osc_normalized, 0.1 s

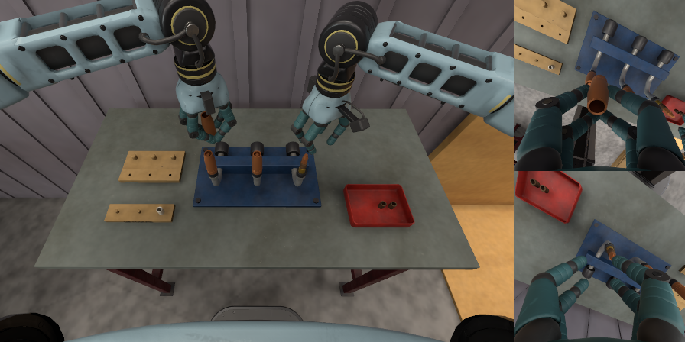R 474 -128 229, 0 -1 -100, -50 87 0, 32, tips 19 -24 131, 19 24 131, -19 23 131, -19 -23 131. L 463 92 263, 0 -1 -100, 39 -92 1, 16, tips 19 15 129, 19 -17 131, -19 -4 128, -19 6 128. Base. Head 0 57. Camera 126 0 635, 55 0 -84, 0 -100 0

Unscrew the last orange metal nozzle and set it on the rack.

[-0.001, 0.025, -0.016, 0.000, 0.000, 0.000, 0.43, 0.000, 0.000, 0.000, 0.000, 0.000, 0.000, 0.000, 0.000, 0.000, 0.000, 0.000, 0.000, 0.039, 0.120, -0.059, -0.003, 0.000, 0.000, 0.98, 0.000, 0.000, 0.000, 0.000, 0.000, 0.000, 0.000, 0.000, 0.000, 0.000, 0.000, 0.000, 0.000, 0.000, 0.000, 0.000, 0.000]
